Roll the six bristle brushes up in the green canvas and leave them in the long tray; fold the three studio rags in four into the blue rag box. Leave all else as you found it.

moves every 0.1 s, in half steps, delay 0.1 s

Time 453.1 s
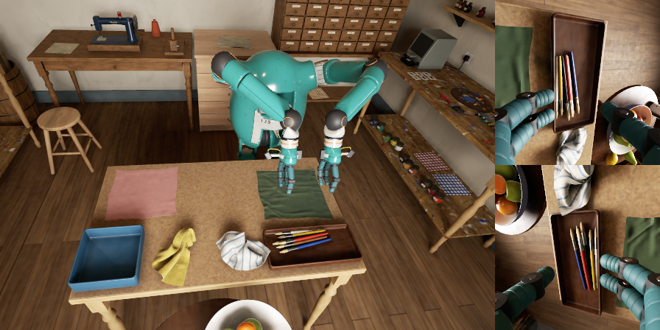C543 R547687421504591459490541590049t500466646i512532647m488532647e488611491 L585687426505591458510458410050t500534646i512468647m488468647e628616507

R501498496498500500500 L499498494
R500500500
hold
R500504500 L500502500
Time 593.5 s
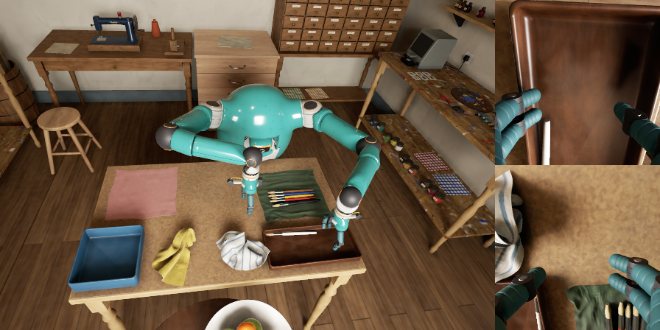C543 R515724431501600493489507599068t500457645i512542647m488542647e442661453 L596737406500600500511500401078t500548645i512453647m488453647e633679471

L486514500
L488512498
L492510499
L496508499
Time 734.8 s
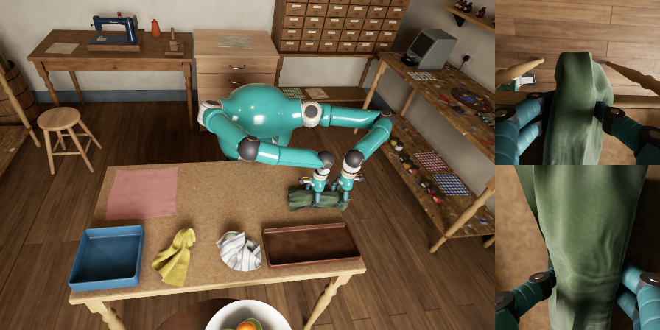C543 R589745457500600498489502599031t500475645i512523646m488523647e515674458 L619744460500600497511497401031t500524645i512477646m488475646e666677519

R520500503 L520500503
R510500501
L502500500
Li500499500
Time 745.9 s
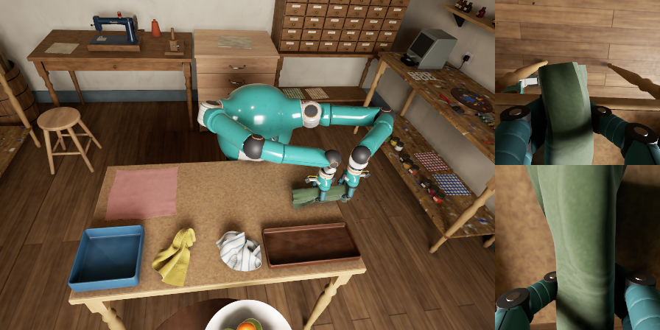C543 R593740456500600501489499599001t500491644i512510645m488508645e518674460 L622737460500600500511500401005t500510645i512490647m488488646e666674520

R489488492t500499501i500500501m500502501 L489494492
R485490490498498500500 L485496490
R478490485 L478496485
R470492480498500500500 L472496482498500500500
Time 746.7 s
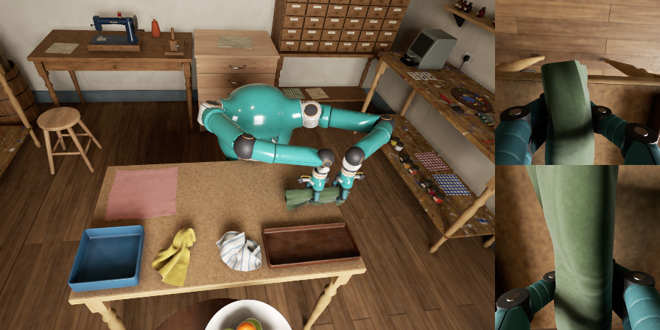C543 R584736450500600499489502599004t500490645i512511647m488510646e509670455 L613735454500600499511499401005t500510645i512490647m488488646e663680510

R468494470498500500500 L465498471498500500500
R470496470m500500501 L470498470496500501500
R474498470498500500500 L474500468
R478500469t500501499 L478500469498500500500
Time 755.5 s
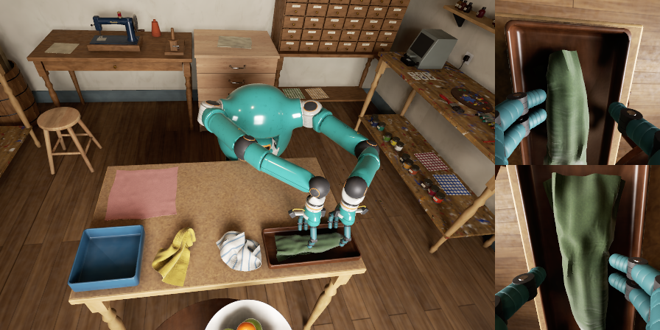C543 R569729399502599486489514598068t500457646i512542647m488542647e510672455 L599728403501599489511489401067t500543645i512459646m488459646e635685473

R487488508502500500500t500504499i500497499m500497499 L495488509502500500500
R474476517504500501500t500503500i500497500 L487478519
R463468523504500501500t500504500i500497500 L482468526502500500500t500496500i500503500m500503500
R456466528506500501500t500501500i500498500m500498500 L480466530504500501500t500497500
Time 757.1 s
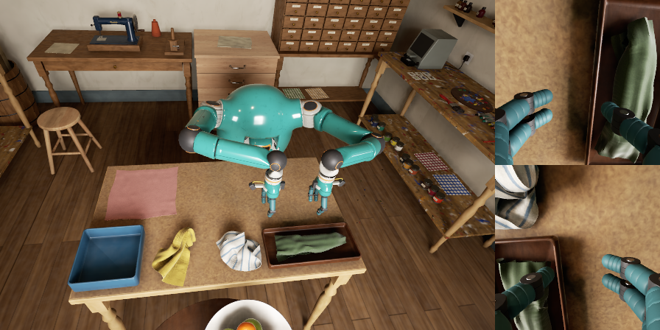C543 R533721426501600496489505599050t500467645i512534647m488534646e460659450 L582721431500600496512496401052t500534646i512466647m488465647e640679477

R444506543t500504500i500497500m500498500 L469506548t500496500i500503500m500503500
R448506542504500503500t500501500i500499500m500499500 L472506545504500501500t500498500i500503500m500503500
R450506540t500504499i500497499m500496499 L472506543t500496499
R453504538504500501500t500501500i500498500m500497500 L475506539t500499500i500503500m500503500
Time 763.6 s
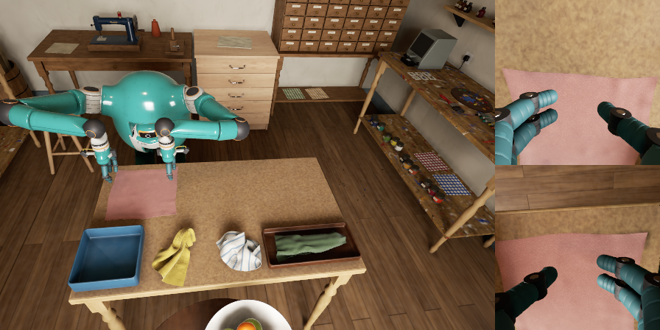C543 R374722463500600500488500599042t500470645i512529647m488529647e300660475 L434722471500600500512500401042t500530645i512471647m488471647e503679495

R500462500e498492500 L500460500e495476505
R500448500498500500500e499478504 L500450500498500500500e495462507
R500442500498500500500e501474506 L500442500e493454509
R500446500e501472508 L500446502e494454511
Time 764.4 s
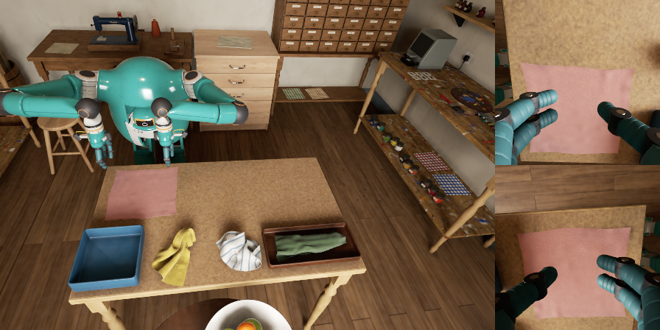C543 R374701463501600497488503599042t500470645i512529647m488529647e300648478 L434701471501600497512497401042t500530645i512471647m488471647e501661500

R500460500e503464521 L500460500e492454525
R500466500e507468523 L500466500e490456527
R500478500502500500500e506476525 L500478500502500500500e488460531
R500494498504500501500e509490522 L500496498504500501500e488474527
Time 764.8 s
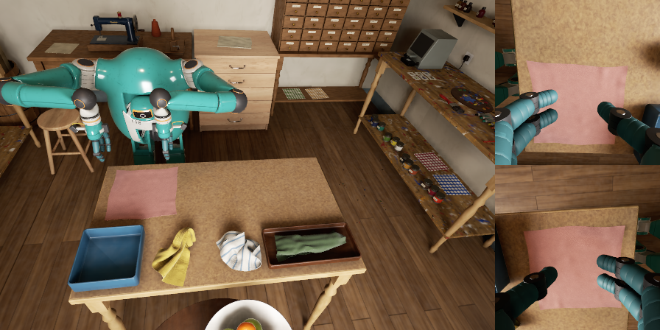C543 R374694463501600497488503599042t500470645i512529647m488529647e301642482 L434693471501600498512498401042t500530645i512471647m488471647e499653504

R500508498504500501500e507506509 L501510496504500501500e492496513
R500512498
R500504498
hold
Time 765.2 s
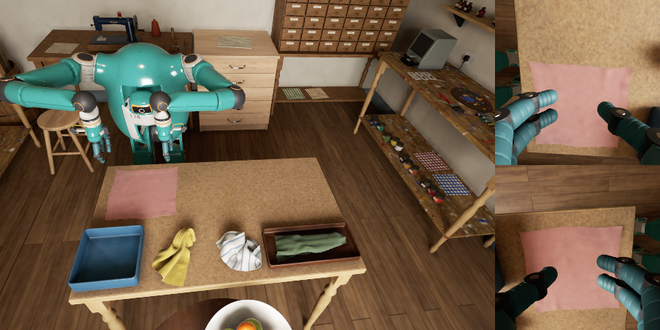C543 R374696463500600500488500599042t500470645i512529647m488529647e302642484 L434696470500600501512501401042t500530645i512471647m488471647e497651507

hold
E500505
E500526
L500498500 E500553
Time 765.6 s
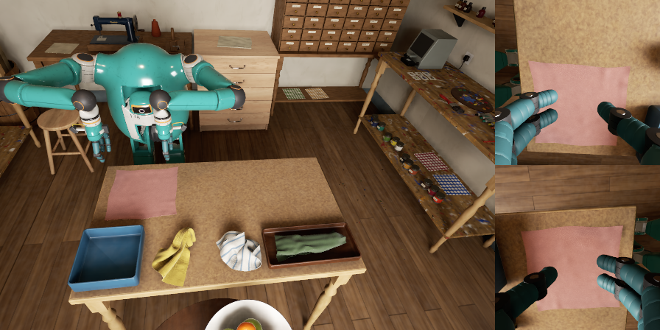C543 R374695463500600500488500599042t500470645i512529647m488529647e302642484 L434695471500600500512500401042t500530645i512471647m488471647e497651507

E500573
E500572
E500550
hold
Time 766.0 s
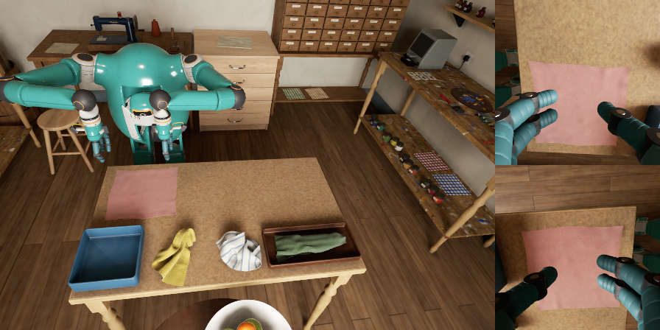C543 R374695463500600500488501599042t500470645i512529647m488529647e302642484 L434694471500600500512500401042t500530645i512471647m488471647e497651507

hold
hold
hold
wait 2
R498514512t500501500 L498514512m500501500
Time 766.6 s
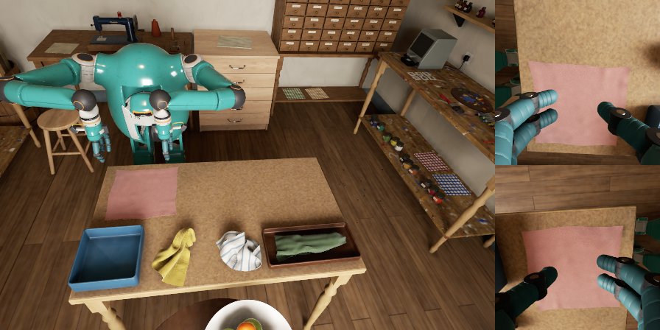C543 R374695463500600499488501599042t500470645i512529647m488529647e302642484 L434694471500600500512500401042t500530645i512471647m488471647e497651507

R499530524 L496530526
R497544536502500500500m500499500 L493542537502500500500t500497499i500503499m500503499
R496548540 L492548543t500499500i500501500m500501500
R494554544t500501500i500499500 L491554547t500498500i500502500m500502500
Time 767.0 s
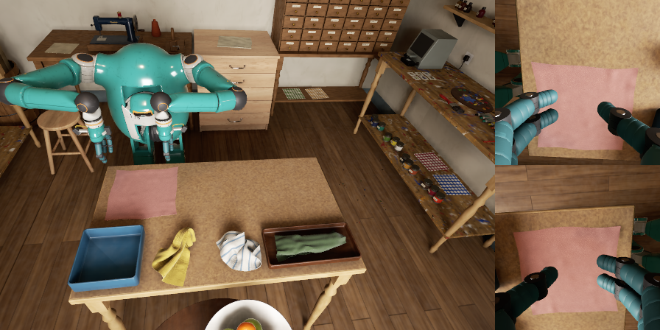C543 R374700468500600500488500599042t500470645i512529647m488529647e300644485 L433700475500600500512500401041t500530645i512471647m488472647e499654508

R495556546502500500500 L491558547t500500501m500500501
R495558546t500504499i500497499m500497499 L491558547502502502500t500498500i500502500m500502500
R496558542t500501500i500499500m500499500 L492558543t500500501i500501500m500501500
R497554536 L494556540m500500499
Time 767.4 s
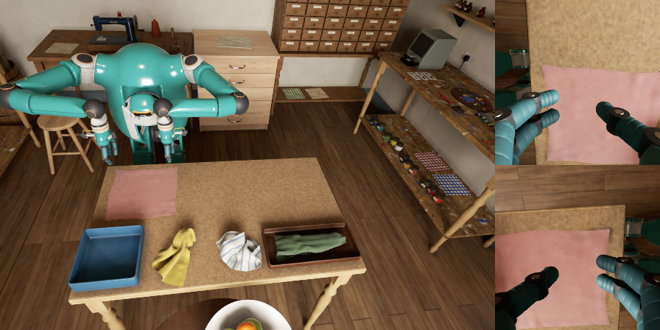C543 R373712477500600501488499599039t500471645i512528646m488528646e298650485 L431712486500600501512501401038t500528645i512473646m488473647e502661511

R497552532502502500500 L495552536i500499500m500499500
R496550528 L496548530
R497550524 L497548524
R497548520 L497548522
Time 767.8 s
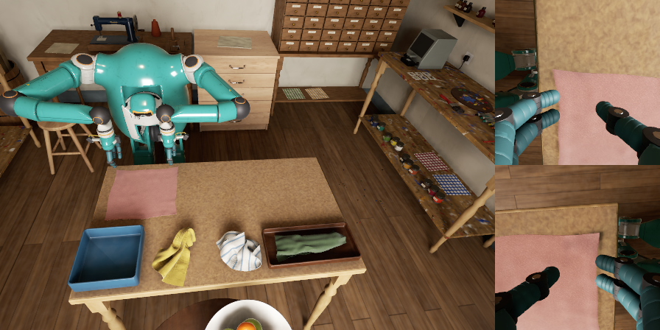C543 R372724485500600502489498599038t500472645i512527646m488527647e298657485 L430724493499600501511501401039t500529646i512473646m488473646e503668513

R497546520 L497546520
R497544518e502520500 L497544518
R498540514 L498540514
R498536512 L498534512
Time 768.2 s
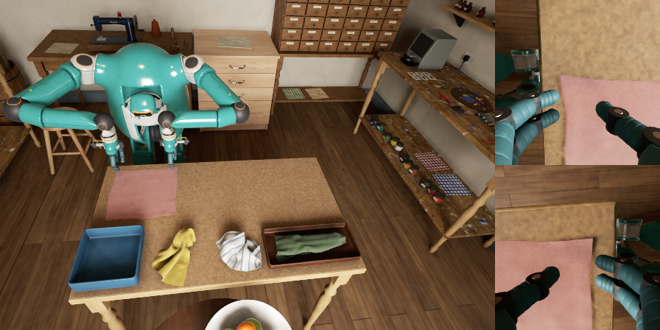C543 R372734489500600502489498599038t500472645i512527647m488527647e298663486 L430734498499600501511501401039t500529646i512473646m488473647e503674514

R499530508 L499528508
R499522504 L499522506
R500518502 L500518502
R500514502 L500514500
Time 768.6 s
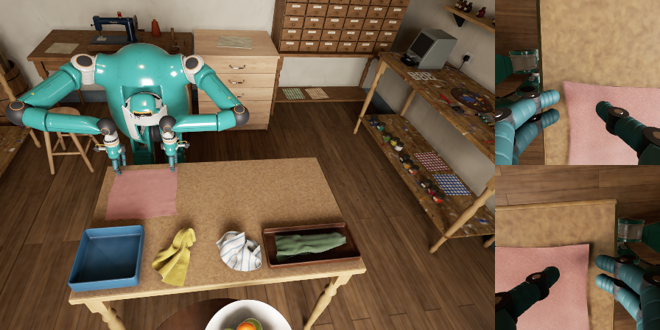C543 R372741491500600502489498599038t500472645i512527647m488527647e298667486 L429740500499600501511501401039t500529646i512473646m488473647e503678516

R500514500 L500514500
R500512500 L500512502
R500510502 L500510502
R500506502 L500508500
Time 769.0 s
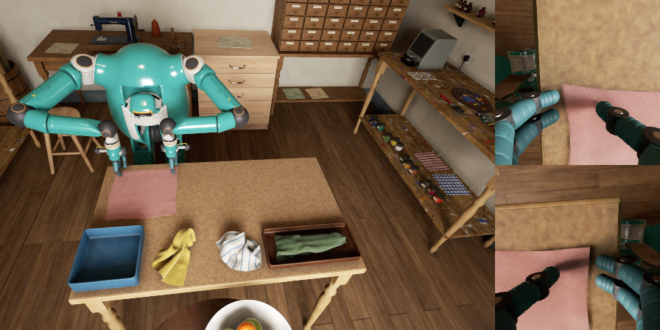C543 R372744491500600502489498599038t500472645i512527647m488527647e298669486 L429744500499600501511501401039t500529646i512473646m488473647e503680516

R500506500 L500506500
hold
hold
L500502498t500499500
R500502498t500503500i500497500m500497500 L500502498502500498500t500495499i500503500m500503500
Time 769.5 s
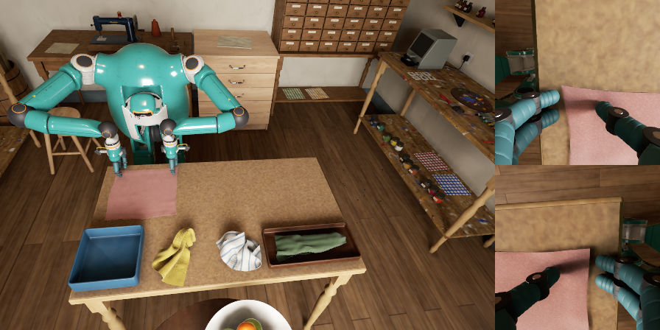C543 R372745491500600501489499599038t500472645i512527647m488527647e298670486 L429744500499600501511501401039t500528646i512473646m488473647e503680516

R501502496 L501502496t500496500
R501504496502500500500 Lt500497499
R500502498t500507499i500494499m500494499 L500502498502500500500t500492498i500505499m500506499
R500502498t500504501i500495500m500495500 L500502498t500495500i500505500m500505500
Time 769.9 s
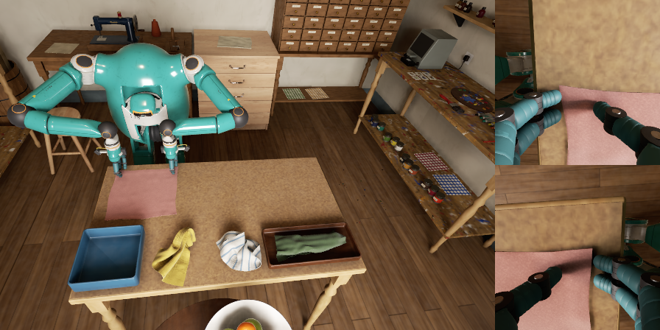C543 R372745490500600501489499599033t500475645i512525646m488525646e298670486 L429744499500600501511501401033t500525645i512475646m488475647e502680516

R501502496 L501502496
R500502498504500501500t500501500i500499500m500499500 L501500496502500500500t500498500i500502500m500502500
R500504498t500508497i500494498m500494498 Lt500492497i500507498m500507498
R500504498t500514495i500489497m500490497 L500502498t500486495i500511496m500511496
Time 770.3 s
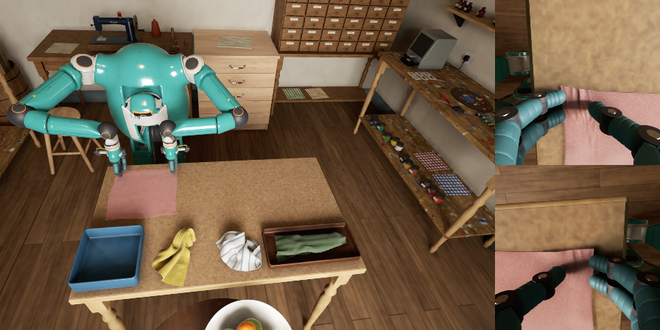C543 R372745490500600502489498599025t500479645i512520646m488520646e298669486 L429745499500600502511502401024t500520645i512480646m488480646e502680516

R500502498t500514495i500489497m500489497 L501502496m500511497
R500500498t500510497i500492498m500492498 L501500496502500500500t500491497i500508498m500508498
R501500496t500506498i500494498m500494498 L501498496t500495499i500505499m500505499
R501500496502500500500t500505499i500495499m500495499 L501498496t500507505i500495504m500496503
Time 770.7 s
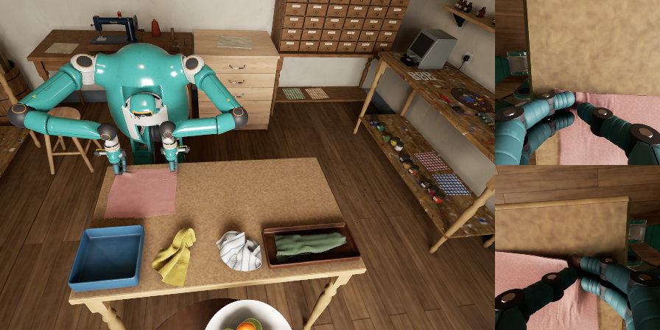C543 R372745489500600503489497599000t500493640i512510643m488510643e299670486 L430745498500600504511504401000t500507640i512490643m488491643e502680515

R501500496i500496499m500495499 L501500496t500507506i500497504m500496504
R501500496t500503500i500497500 L501500496t500506503i500496502m500496502
R501500496t500503500i500497500m500496500 L501500496502500500500t500501502i500500501m500500501
R501500496502500500500i500496500 L501502496t500499500i500502500m500502500
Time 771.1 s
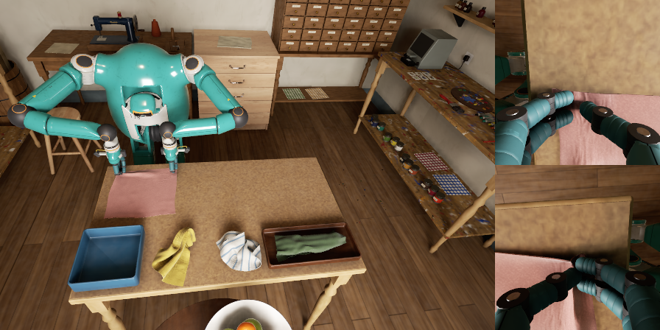C543 R372745488500600504489496599000t500496640i512506643m488506643e299670486 L430745497500600504511504401007t500512644i512488646m488488646e502680515

R501500496t500504499m500496499 L501500496t500493497i500506498m500506498
Rt500505499i500495499m500495499 L501502496t500488495i500511496m500510496
R500500498 Lt500488495i500510496m500510496
Rt500505498i500495498
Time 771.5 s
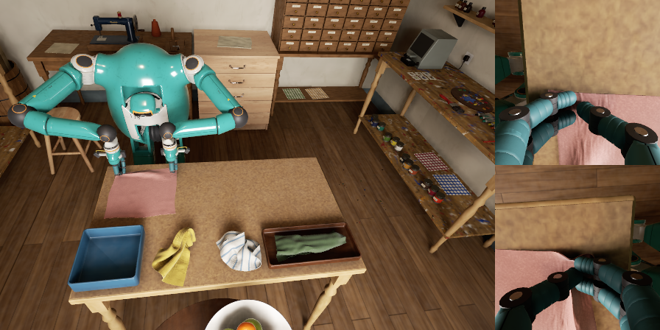C543 R372745488500600505489495599000t500497641i512505644m488504643e299670486 L430745496499600505511505401000t500506642i512492645m488493644e502680515

Rt500506498i500494498m500495499 Lt500505504i500497503m500497503
Lt500503504i500499503m500499503
Rm500495498 Li500500502m500500502
R500502500t500506497i500493497m500494497 Lt500499502i500503501m500503501
Rt500507497 Lt500497501i500504500m500505500
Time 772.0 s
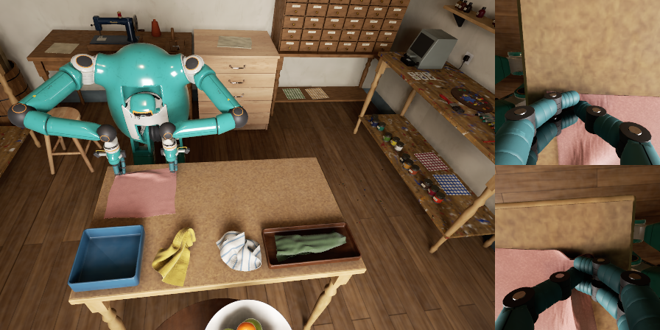C543 R372745487500600505489495599000t500498642i512504644m488503644e299669486 L430745496499600504511505401000t500505645i512494646m488494647e502680515

Rm500494498 Li500505500m500505500
L500502500t500498500i500503500m500503500
Lt500493497i500506498m500506497
R498502498i500492497 L500504498t500487494i500510495m500511495
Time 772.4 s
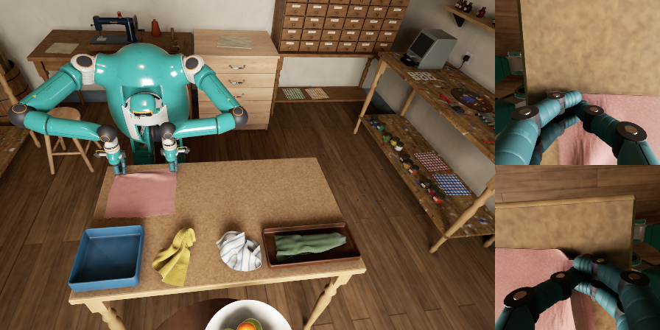C543 R372745487500600505489495599000t500498642i512504644m488502644e299669486 L430744496499600504511504401000t500504646i512496647m488496648e502680515

R499500494 L501504496t500484491i500513493m500514493 B498500500
R501500490 L501502492 B495500500
R502500486t500507496m500494497 L502502486 B493500500
R502500484 L503500482i500511495m500512494 B491500500
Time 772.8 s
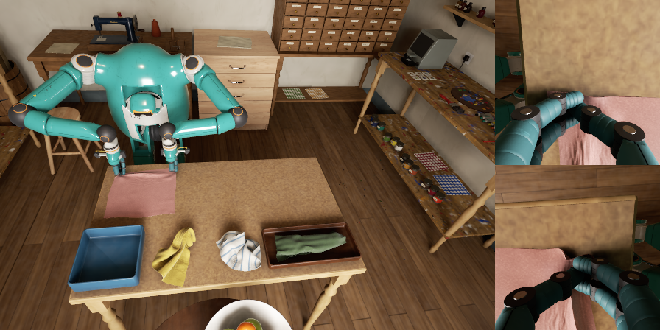C543 R372745487500600505489495599000t500498642i512504645m488502644e299669487 L430745496499600505511505401000t500500644i512498646m488498647e502680516

R503500478 L503500478 B489500500
R503502476 L503502476e497490493 B488500500
R504500474 L504500474 B487500500
R504500472 L504500470 B485500500
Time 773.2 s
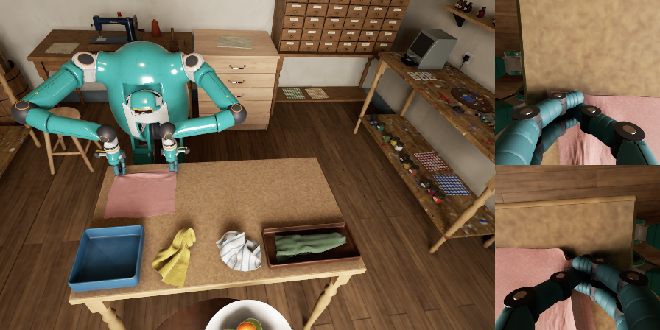C543 R372745487500600505489495599000t500498642i512503645m488502644e299669492 L430745496500600505511505401000t500500644i512498646m488498647e500678520

R504500470 L502502470 B484500500
R504500470 L504500470 B484500500
R505500468 L504500470 B484500500
R505502468 L505500468 B485500500
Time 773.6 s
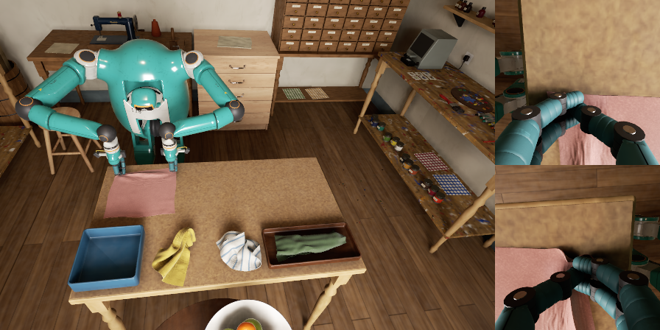C543 R372745487500600505489495599000t500498642i512503645m488502644e300669497 L430745496500600505511505401000t500500644i512498646m488498646e498678524

R504500470 L504500470 B486501500
R504500472 L504502472 B486501500
R503500476 L503502476 B487500500
R503502478 L503500478 B489500500
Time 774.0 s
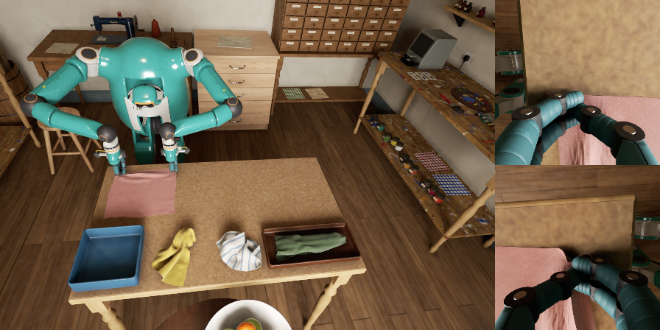C543 R372745487499600505489495599000t500498642i512503644m488502644e301669502 L430745496499600505511505401000t500500644i512498646m488498646e496677529

R503502482 L503500482 B491500500
R502502486 L502502484 B493500500
R501500490 L502502488 B495500500
R501500494 B497500500
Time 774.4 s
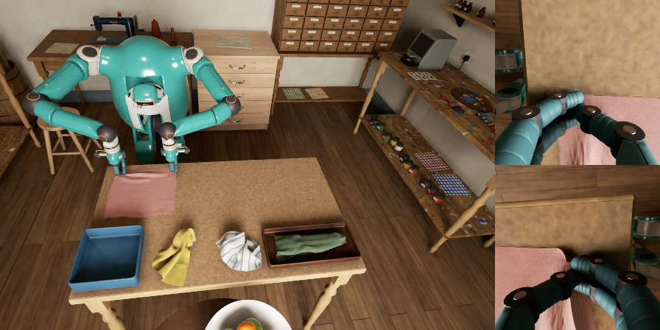C543 R372745488499600505489495599000t500498642i512502644m488502644e302669506 L430745496500600505511505401000t500500644i512498646m488498646e494677532

hold
hold
R500500502 L500500502
R499502506498500500500 L499502504498500500500
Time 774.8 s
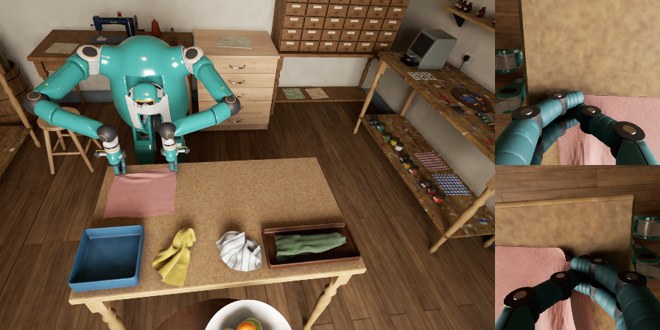C543 R372745488499600505489495599000t500498642i512502644m488502644e302669506 L430745497500600505511505401000t500500644i512498646m488498646e493677533

R499502506 L501502506
R501502508498500500500 L501502506498500500500
R501502506496500499500 L501504506496500499500
R499502506 L501504508
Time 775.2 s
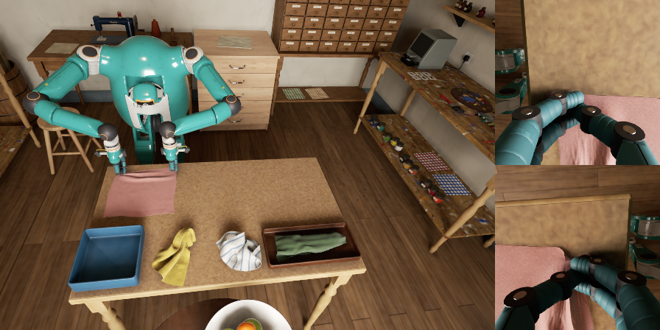C543 R372745489500600503489497599000t500498642i512501644m488502644e302669507 L430745497500600503511503401000t500500644i512499646m488498646e494677533

R499502510 L500504512
R498502514 L500504514500500500500
R498502516t500507497 L500504514
R500500514498500500500 L500504516500500500500
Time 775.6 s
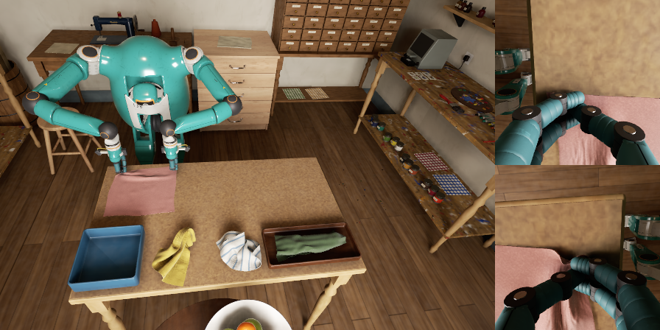C543 R372746491500600502489498599000t500499641i512501644m488501644e301669507 L430745499500600501511501401000t500500644i512499646m488499646e495677534

R500500514 L500504516
R500500514 L500504516500500500500
R498500514 L498504516
R498500514t500507497 L498504516
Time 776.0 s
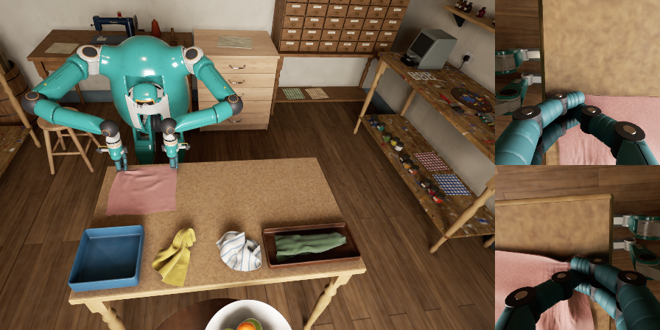C543 R372745494500600501489499599000t500499642i512501644m488502644e300669507 L429745502500600500511500401000t500500644i512499646m488499646e496677535

R498500516 L500502516500500500500
R498500514498500500500 L500502516
R498500514i500493497m500493497 L500504514
R498500514 L500504514
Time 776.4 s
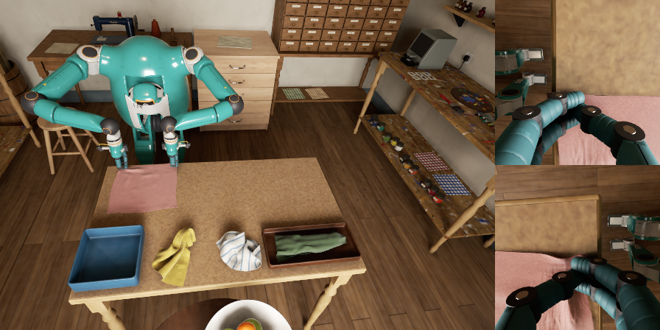C543 R371745498500600500489500599000t500500642i512502644m488502644e299669508 L429745505500600500511500401000t500500644i512499646m488499646e497678536

L501502510
Rt500507496
L500504502500500500500
hold
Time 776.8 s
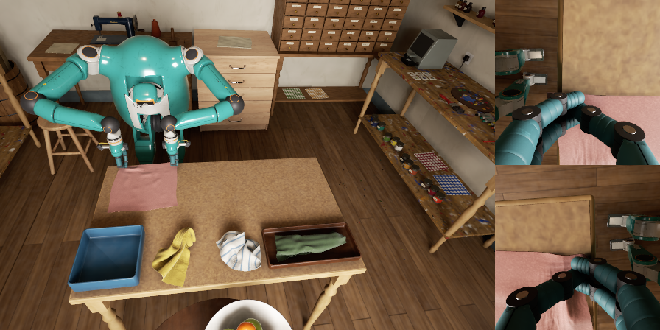C543 R371745499500600500489500599000t500500642i512502644m488501644e298670508 L429745506500600500511500401000t500500644i512499646m488499646e498678536

hold
R502496502t500509495i500491496m500491496 L500500502500500500500t500485492i500512494m500513494
R500492502498500500500t500511494i500490495m500490495 L497494504498500500500t500483490i500513493m500514493
R500488500496500499500t500506496i500494497m500494497 L497490504496500499500t500490493i500508495m500509495
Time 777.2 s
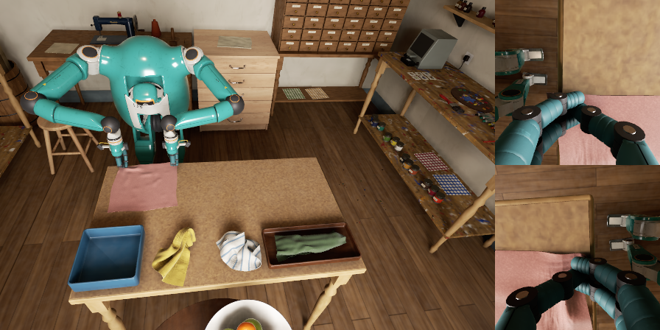C543 R371745499500600500489500599000t500500642i512501644m488501644e298669508 L429744507500600499511499401000t500500644i512499646m488499646e498678536

R500486500494500499500t500496501i500502500m500503500 L498488502496500499500t500499498i500501498m500502498
R500490502t500489503i500509502m500509502 L496490501496500499500t500511501i500492500m500492500
R500494502496500499500 L496492501496500499500t500507502i500495501m500495501
R500496500t500487503i500511502m500511502 L496496501496500499500t500512502i500489501m500489501
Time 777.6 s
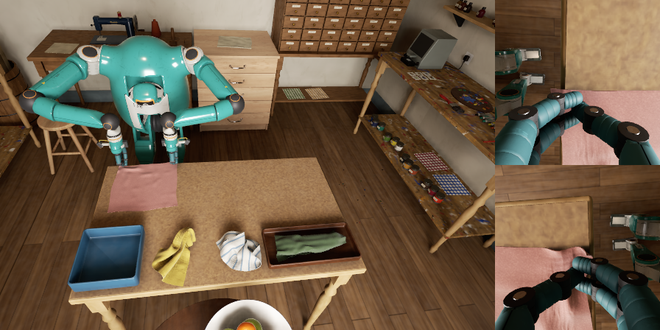C543 R371743499501600497489503599000t500496642i512505645m488505645e298668508 L428742507500600496511496401000t500504644i512496645m488496646e498677536

R500498500498500502500t500493502i500506501m500506501 L497500504496500499500t500506501i500495501m500495500
R500500500498500502500t500492501i500508501m500508501 Lt500509500i500491500m500491500
R500502502498500500500i500504500m500505500 L497502504498500500500t500503500i500497500m500497500
R500502500498500500500t500492500i500507500m500508500 Lt500508500i500492500m500492500
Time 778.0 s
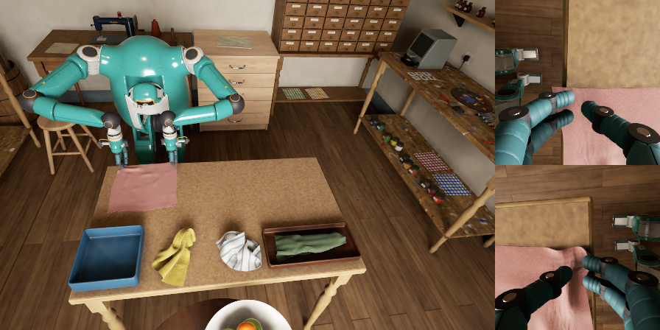C543 R371742499500600494489506599015t500484645i512515647m488515647e298668508 L428742508501600494511494401012t500515645i512487646m488486647e498677536

R500502500498500500500t500497500i500503500m500503500 L497502504498500500500t500504500i500496500m500496500
R500502500t500493500i500507500m500507500 L497502506498500500500t500508500i500492500m500492500
R500502502498500500500t500496500i500504500m500504500 L497502506498500500500t500503500i500496500m500496500
Rt500493500i500508500m500508500 L497502504498500500500t500507500i500492500m500492500
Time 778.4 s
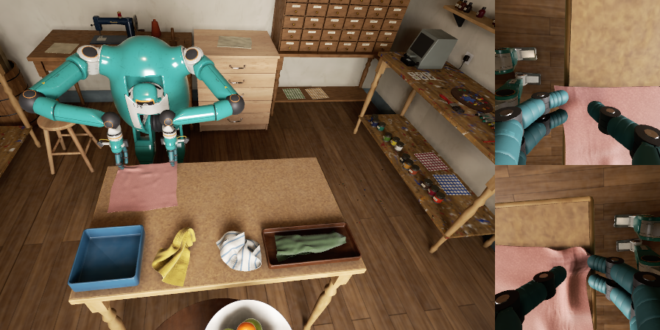C543 R371742499501600493489507599027t500477645i512521647m488521647e298668508 L427742509501600492511492401025t500521645i512480646m488480647e498677537

R500502500498500500500t500497500i500504500m500503500 L497502504498500500500t500504500i500496500m500496500
Rt500493500i500508500m500507500 L497502504498500500500t500508500i500492500m500492500
R500502500t500496500i500504500m500503500 L497502504498500500500t500504500i500497500m500497500
R500502500498500500500t500493500i500508500m500508500 L497502504498500500500t500507500i500493500m500493500
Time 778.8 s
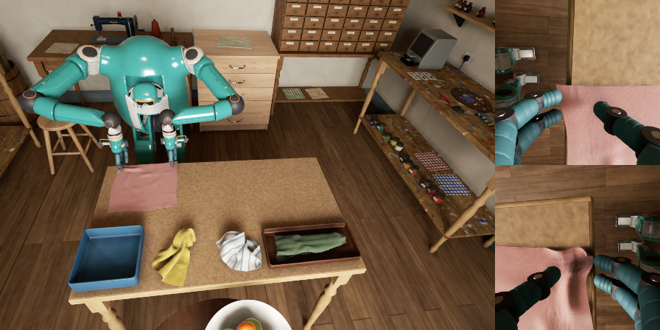C543 R371743499501600492489508599038t500472646i512527647m488526647e298668508 L427743509501600491511491401036t500527646i512474647m488474647e498678537

Rt500497500i500503500m500504500 L497502504498500500500t500503500i500496500m500496500
R500502502498500500500t500493500i500507500m500508500 L500502502498500500500t500507500i500493500m500493500
R500504500498500500500t500497500i500503500m500503500 L500502502498500500500t500503500i500496500m500496500
R500504500496500499500t500492500i500508500m500507500 L498504502496500499500t500507500i500493500m500493500
